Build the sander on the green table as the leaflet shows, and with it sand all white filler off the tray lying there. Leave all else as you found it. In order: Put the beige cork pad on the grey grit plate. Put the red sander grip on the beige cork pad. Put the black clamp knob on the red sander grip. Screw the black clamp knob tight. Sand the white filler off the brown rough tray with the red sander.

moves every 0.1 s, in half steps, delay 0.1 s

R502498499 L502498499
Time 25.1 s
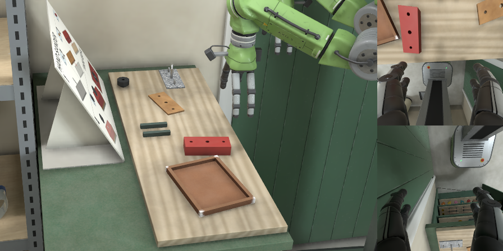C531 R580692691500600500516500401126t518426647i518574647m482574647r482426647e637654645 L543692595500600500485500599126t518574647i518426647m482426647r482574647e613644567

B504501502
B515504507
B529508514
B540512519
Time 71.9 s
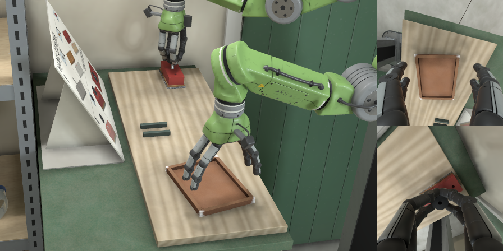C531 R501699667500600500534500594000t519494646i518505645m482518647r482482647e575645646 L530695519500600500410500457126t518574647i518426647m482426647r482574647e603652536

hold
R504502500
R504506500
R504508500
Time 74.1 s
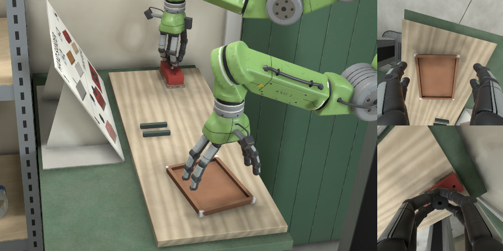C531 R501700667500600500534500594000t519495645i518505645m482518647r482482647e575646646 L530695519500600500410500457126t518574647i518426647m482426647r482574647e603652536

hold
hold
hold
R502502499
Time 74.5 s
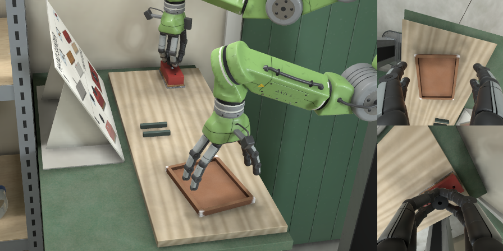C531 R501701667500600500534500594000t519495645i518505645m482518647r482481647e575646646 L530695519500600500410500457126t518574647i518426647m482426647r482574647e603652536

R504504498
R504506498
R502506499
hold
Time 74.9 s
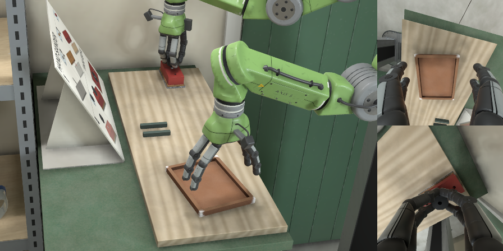C531 R501702667500600500534500594000t519495645i518505645m482518647r482481647e575646646 L530695519500600500410500457126t518574647i518426647m482426647r482574647e603652536

hold
Ri500496498m500491497r500510497
Rm500492497r500508497
R504500498500508500500t499503498i500494497m500489496r500512496
R504500498502544499500t499507497i500489495m500484494r500517494
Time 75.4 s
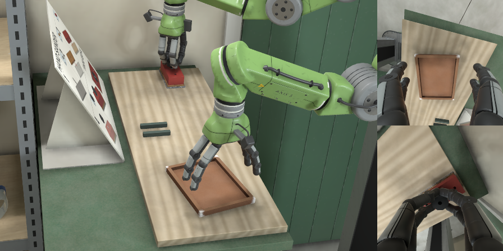C531 R501702667500600500534500594000t519495645i518505645m482518646r482482647e575646646 L530695519500600500410500457126t518574647i518426647m482426647r482574647e603652536

R502500499502584499500t499506497i500490495m500485494r500515494
R502498499501606502500t500507497i500489495m500483494r500517494
R502498499501610502500i500488494m500482493r500517493
R502498499501610502500
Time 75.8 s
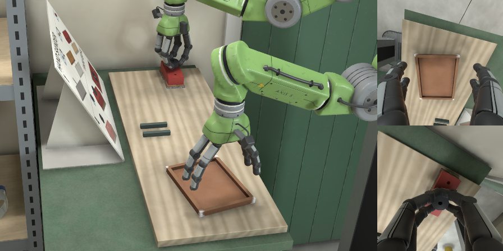C531 R501702667500600500580500559000t519496645i518504645m482518646r482483646e575648646 L530695519500600500410500457126t518574647i518426647m482426647r482574647e603652536

R503498501500610500500
R503498501500610500500
R502498499502610499500
R502498499502610499500
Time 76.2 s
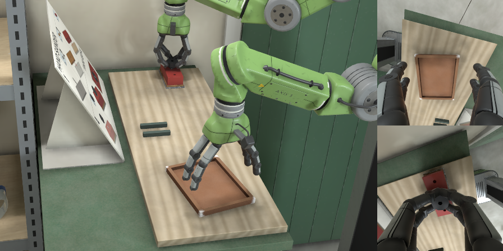C531 R501702667501600500599499485000t519496645i518504645m482518646r482483646e575650646 L530695519500600500410500457126t518574647i518426647m482426647r482574647e603652536

R502500499500610500500
R503498501501610502500
R503498501500610500500
R502498499500612500500
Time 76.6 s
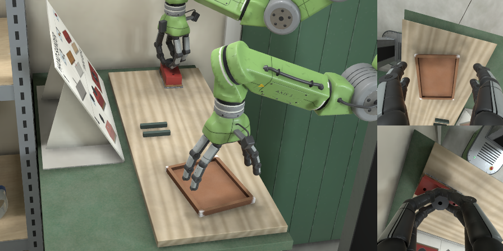C531 R502702667500600500560500420000t519496645i518504645m482518646r482483646e575653646 L530695519500600500410500457126t518574647i518426647m482426647r482574647e603652536

R504498498500612500500
R502498499502610499500
R502498499500610500500
R502498499500610500500
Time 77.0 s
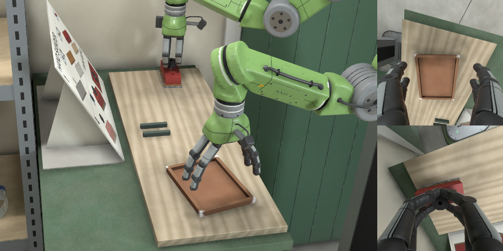C531 R502702667500600500485500401000t519496645i518504645m482518646r482483646e575655646 L530695519500600500410500457126t518574647i518426647m482426647r482574647e603652536

R502500499500610500500
R502498499500610500500
R503498497500610500500
R502498499498612501500
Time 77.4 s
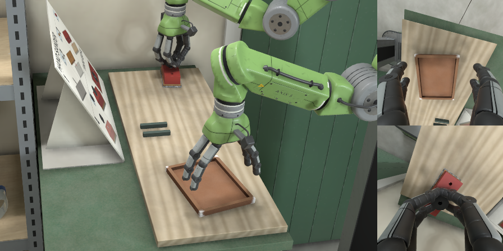C531 R501703667500600500419500441000t519496645i518503645m482518646r482483646e574656646 L530695519500600500410500457126t518574647i518426647m482426647r482574647e603652536

R502498499498612501500
R502498499500610500500
R502498499499610498500
R502498499498610501500
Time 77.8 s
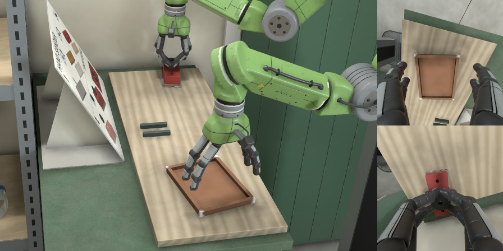C531 R501703666500600500401500516000t519496645i518503645m482518646r482483646e574658646 L530695519500600500410500457126t518574647i518426647m482426647r482574647e603652536

R502498499500604500500r500517494
R504498498500566500500t499500499i500496497m500488496r500511496
R504496498500526500500t499489501i500510501m500498499r500501499
Rt499481502i500519502m500505500r500494500
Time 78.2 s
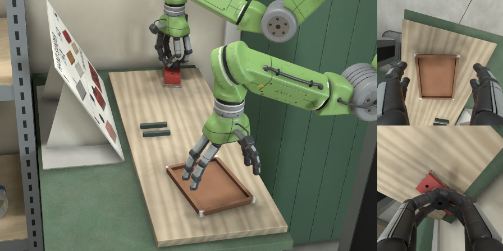C531 R501703667500600500427500568000t519495645i518504645m482518646r482482646e574658646 L530695519500600500410500457126t518574647i518426647m482426647r482574647e603652536

Rt499481502i500521502m500506500r500494500
R502494499t500489501i500517501m500506500r500493500
Rt500497500i500507500m500503500r500497500
R502496499i500501500m500501500
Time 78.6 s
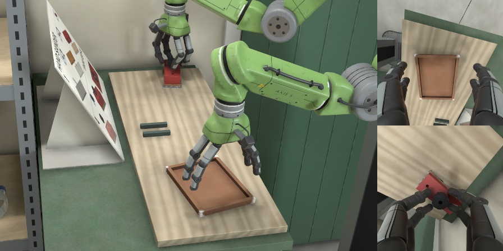C531 R501702666500600500427500568033t518475647i518525646m482524646r482476646e574658646 L530695519500600500410500457126t518574647i518426647m482426647r482574647e603652536

R502496499500494500500
R502496499500456500500
R502498499500414500500
R502498499500392500500
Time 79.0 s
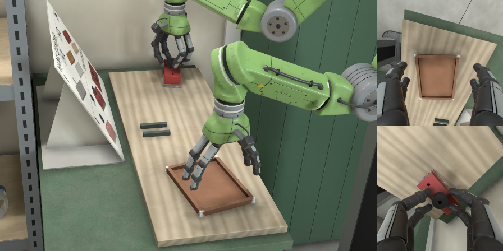C531 R501702666500600500415500552032t518476647i518524646m482525646r482475646e573658646 L530695519500600500410500457126t518574647i518426647m482426647r482574647e603652536

R502498499498388501500
R504498500500386500500
R503498501500386500500
R502498499500388500500
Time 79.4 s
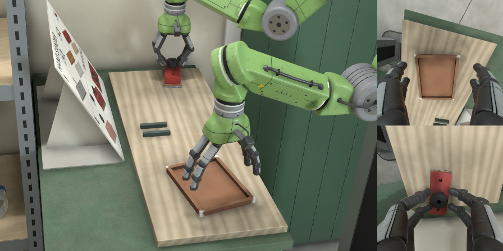C531 R501702666500600500403500475032t518476647i518524646m482525646r482475646e574657646 L530695519500600500410500457126t518574647i518426647m482426647r482574647e603652536

R502500499500388500500
R502498499500388500500
R502498499500386500500
R502498499500388500500
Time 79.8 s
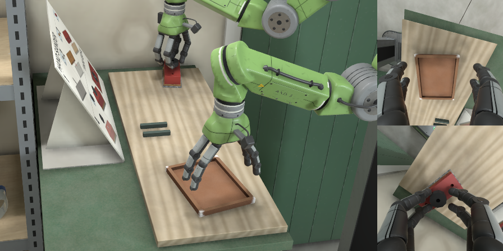C531 R501702666500600500451500413032t518476647i518524646m482525646r482475646e574656646 L530695519500600500410500457126t518574647i518426647m482426647r482574647e603652536

R503498501500386500500
R504498498500388500500
R502498499500388500500
R502498499500388500500
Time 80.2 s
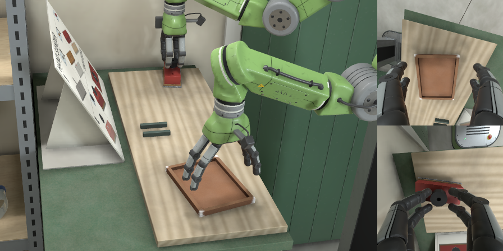C531 R501702666501600500530500404032t518476647i518524646m482525646r482475646e574654646 L530695519500600500410500457126t518574647i518426647m482426647r482574647e603652536

R503498501500388500500
R502498499498388501500
R502498499498386501500
R502498499501386502500
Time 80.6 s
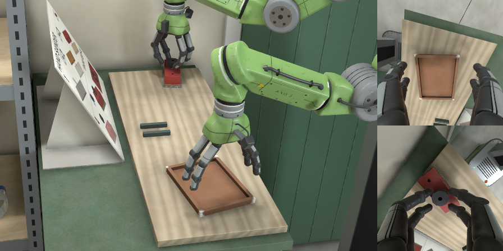C531 R501702666501600499589499455032t518476647i518524646m482525646r482475646e574652646 L530695519500600500410500457126t518574647i518426647m482426647r482574647e603652536

R503498501501388502500
R504500498500388500500
R503498501500388500500
R504498498500386500500
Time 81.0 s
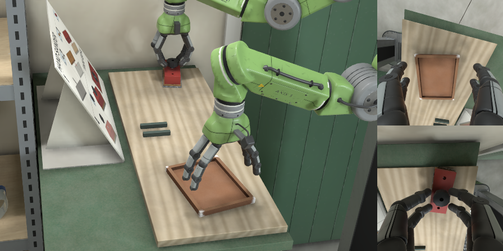C531 R501702667501600500594499534032t518476647i518524646m482525646r482475646e575649646 L530695519500600500410500457126t518574647i518426647m482426647r482574647e603652536

R502498499500386500500
R502498499500388500500
R503498501500388500500t500503500i500498500m500498500r500502500
R503498501498388501500t500505500i500496500m500495500r500504500
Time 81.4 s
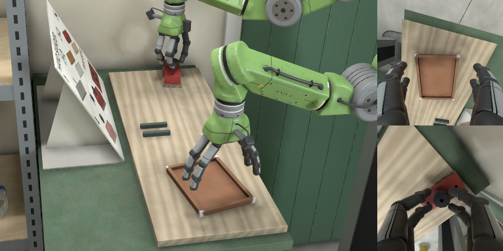C531 R501702667500600501541499591032t518476647i518524646m482525646r482475646e575647646 L530695519500600500410500457126t518574647i518426647m482426647r482574647e603652536

R502500499498394501500t500505500i500496500
R502500499500432500500t500505500i500496500m500495500r500504500
R502498499501472502500t500505500i500496500m500499500r500504500
R502500499t500505500i500496500m500501500r500504500
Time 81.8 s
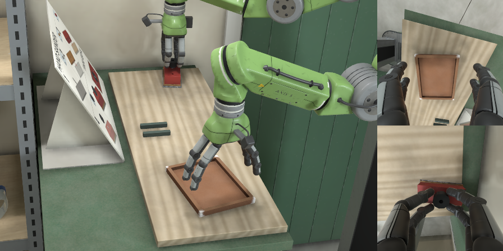C531 R501702667500600501482500598021t518482647i518520646m482520647r482480646e575645646 L530695519500600500410500457126t518574647i518426647m482426647r482574647e603652536

Rt500505500i500496500r500504500
Rt500505500i500496500r500504500
Rt500505500i500496500r500499500
R503500501t500505500i500496500
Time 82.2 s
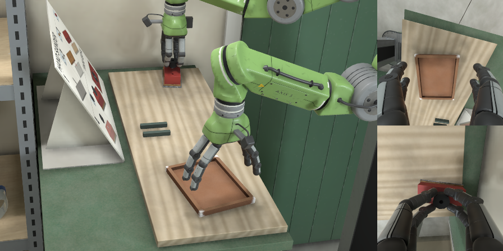C531 R501702666499600500481499598011t518488647i518515646m482521647r482483647e576645646 L530695519500600500410500457126t518574647i518426647m482426647r482574647e603652536

R503500501t500505500i500496500
Rt500506500i500495500
Rt500502498i500498499m500497499r500502499
Rt500505497i500493497m500492498r500508498
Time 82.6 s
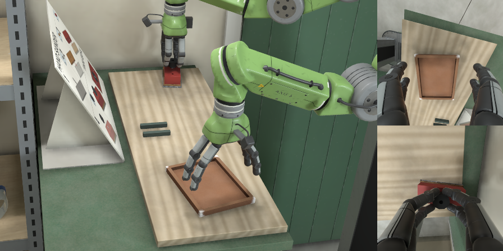C531 R501702667499600500481499598003t518493648i518512647m482521647r482481646e576645646 L530695519500600500410500457126t518574647i518426647m482426647r482574647e603652536

Rt500507496i500489495m500487496r500513496
R504498500r500511497
Ri500491496
hold
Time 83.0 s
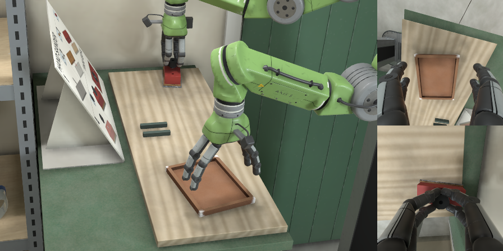C531 R501702667500600500481499598000t519495646i518510646m482518646r482483646e576645646 L530695519500600500410500457126t518574647i518426647m482426647r482574647e603652536

Rr500510496
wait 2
R502500499500546500500
R502500499500590500500
R500500500500610500500
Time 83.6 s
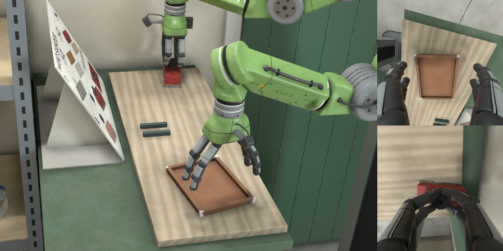C531 R501702667500600501492499600000t519495645i518510645m482518646r482484646e576645646 L530695519500600500410500457126t518574647i518426647m482426647r482574647e603652536

R500502500500612500500t500506496i500489495m500488495r500512495
R500502500500614500500t500507496i500488494m500486495r500514495
R500502500500612500500t499508496i500487494m500485495r500515495
R502500499500612500500
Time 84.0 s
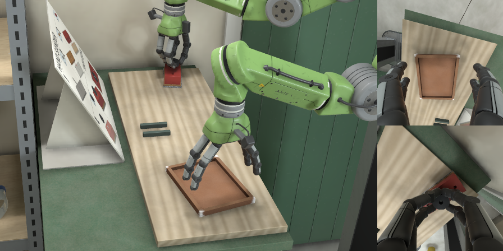C531 R501702667500600500566499575000t519496645i518509645m482518646r482484645e575648646 L531695519500600500410500457126t518574647i518426647m482426647r482574647e603652536

R502500499500612500500
R500500500500614500500
R500500500500614500500
R503500501502612499500
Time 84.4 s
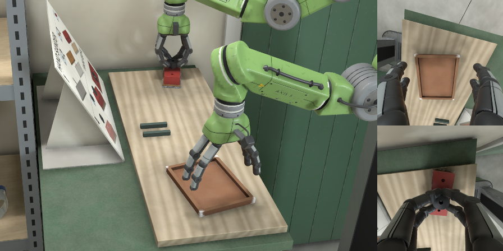C531 R501703667501600500600499505000t519497645i518509645m482519646r482485646e574650646 L530695519500600500410500457126t518574647i518426647m482426647r482574647e603652536

R503500501502612499500
R503500501502612499500
R503500501500612500500
R503502503500614500500
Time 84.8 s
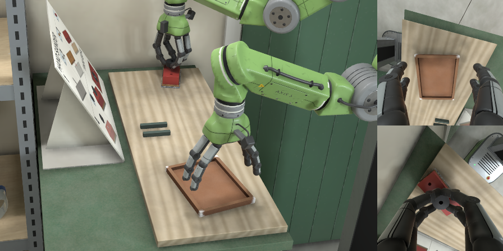C531 R501702667501600500573499432000t519496645i518509645m482518646r482484646e574652646 L530695519500600500410500457126t518574647i518426647m482426647r482574647e603652536

R503502503500614500500
R501502502502614499500
R503502501502612499500
R503500501500612500500
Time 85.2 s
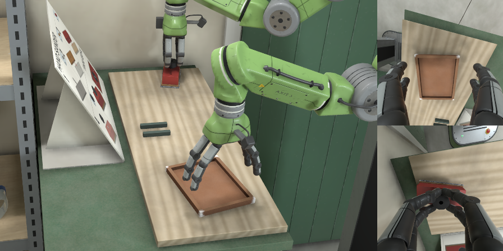C531 R502703667500600499501499400000t519497645i518509645m482518646r482485646e574655646 L531695519500600500410500457126t518574647i518426647m482426647r482574647e603652536

R503500501500614500500
R503500503500614500500
R503500501500612500500
R504502500500612500500
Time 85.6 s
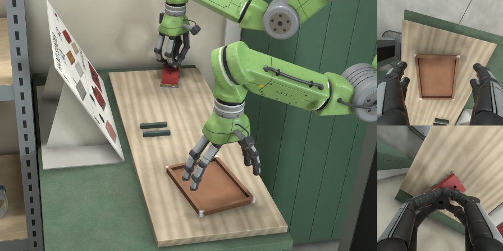C531 R502703667500600500429500430000t519497645i518509645m482518646r482485646e575656646 L530695519500600500410500457126t518574647i518426647m482426647r482574647e603652536

R504500498500612500500
R504500498500614500500
R502502499498614501500
R502500499498612501500
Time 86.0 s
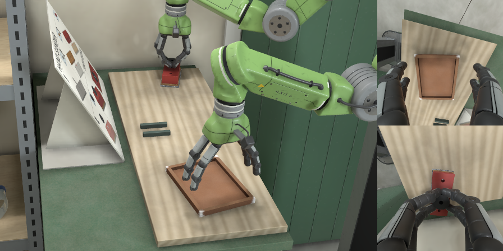C531 R502703667499600501400499503000t519497645i518509645m482518646r482485646e574658646 L530695519500600500410500457126t518574647i518426647m482426647r482574647e603652536

R504500498500606500500t500506497m500486495
R504500498500568500500t500500499i500494497m500490497r500509497
R504500498498528501500t500488501i500506500m500499499r500499499
R504498498t499481502i500514502m500505501r500492501
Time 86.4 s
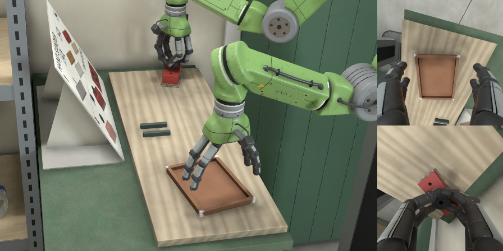C531 R502703667500600501424499566000t519496645i518509645m482518646r482484646e574659646 L530695519500600500410500457126t518574647i518426647m482426647r482574647e603652536

R504496498500500500500t499481502i500515502m500506501r500492501
Ri500513501m500505501r500492501
R500496500t500496500i500505500r500497500
R500496500i500501500m500501500r500499500
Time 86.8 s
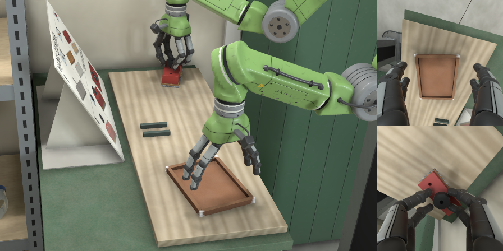C531 R502702667500600500426500567031t518476647i518523647m482524647r482477647e574659646 L530695519500600500410500457126t518574647i518426647m482426647r482574647e603652536

R502494499500492500500t500501500i500499500
R502496499500454500500m500499500
R503498501500414500500
R503498501500392500500
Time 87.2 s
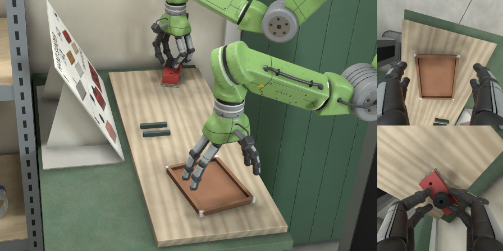C531 R502702667500600500418500558032t518476647i518524647m482525647r482476646e574658646 L530695519500600500410500457126t518574647i518426647m482426647r482574647e603652536

R502498499500388500500
R502500499500388500500
R502498499500388500500
R503498501500386500500
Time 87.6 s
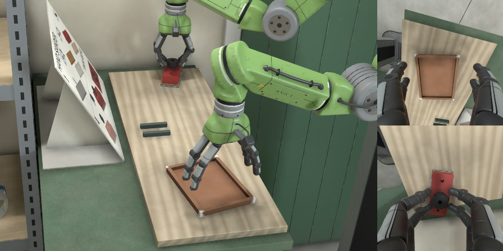C531 R502702667500600500401500483032t518476647i518524647m482524647r482476646e574657646 L530695519500600500410500457126t518574647i518426647m482426647r482574647e603652536

R502498499500386500500
R502498499500388500500
R502498499500388500500
R503498501500388500500
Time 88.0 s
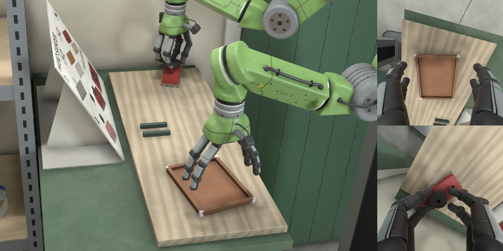C531 R502702667500600500445500417032t518476647i518524647m482524647r482476646e574656646 L530695519500600500410500457126t518574647i518426647m482426647r482574647e603652536

R502498499500388500500e500482500 Le497502499
R502498499500388500500
R502498499500388500500
R504500500500386500500
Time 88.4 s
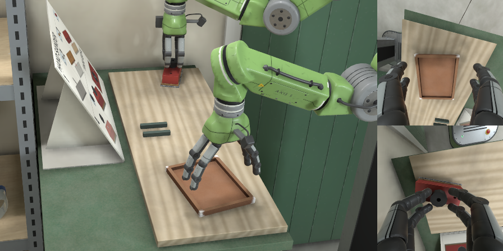C531 R501702667500600500521500402032t518476647i518524647m482524647r482476646e574653646 L530695519500600500410500457126t518574647i518426647m482426647r482574647e603652536

R502498499500386500500
R502498499500386500500
R502498499500386500500
R502498499499388503500
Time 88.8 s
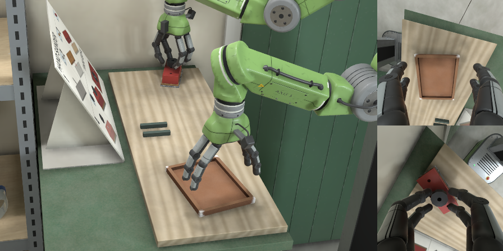C531 R502702667501600500586499448032t518476647i518524647m482524647r482476646e575651646 L530695519500600500410500457126t518574647i518426647m482426647r482574647e603652536

R503498501499388503500
R503498501500388500500
R503498501500388500500
R502498499500386500500
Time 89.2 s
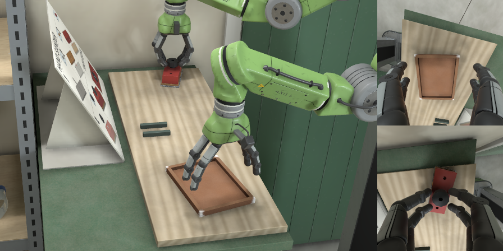C531 R502702667501600500597499526032t518476647i518524647m482524647r482476646e575649646 L530695519500600500410500457126t518574647i518426647m482426647r482574647e603652536

R502498499501386502500
R502500499500388500500
R502498499500388500500t500503500i500497500m500497500r500502500
R502498499500388500500t500505500i500495500m500495500r500505500
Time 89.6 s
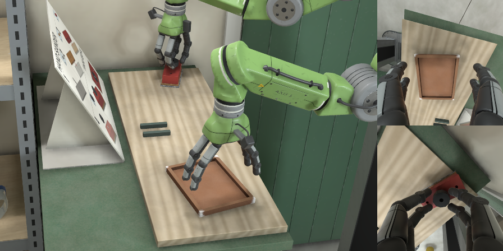C531 R502702667500600500548499588032t518476647i518524647m482524647r482476646e575646646 L530695519500600500410500457126t518574647i518426647m482426647r482574647e603652536

R502498499500394500500t500505500m500495500
R503500501498432501500t500505500i500495500m500495500r500505500
R503500501498474501500t500505500i500495500m500495500r500505500
Rt500505500i500495500m500500499r500505500
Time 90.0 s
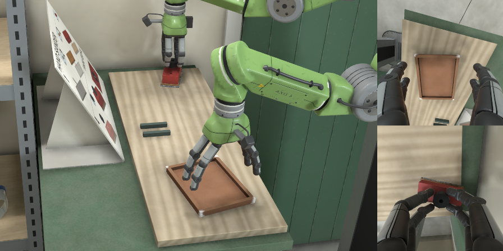C531 R502702667500600500481500598021t518482647i518519647m482519647r482480646e576644646 L530695519500600500410500457126t518574647i518426647m482426647r482574647e603652536

Rt500505500i500495500m500501500r500505500
R501500497t500505500i500495500r500505500
Rt501500500i500499500r500505500
R502500499t500502499i500495498m500495498r500504498
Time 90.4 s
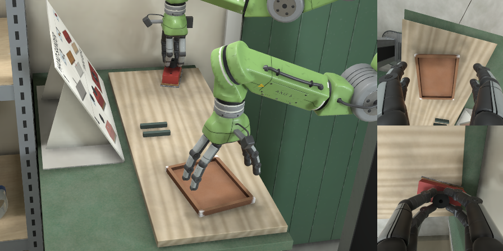C531 R502702667500600500480500598011t518488647i518515647m482519647r482485647e576644646 L530695519500600500410500457126t518574647i518426647m482426647r482574647e603652536

Rt500506497i500489495m500487496r500509496
Rt500508497i500488495r500511495
hold
R502498499501506502500
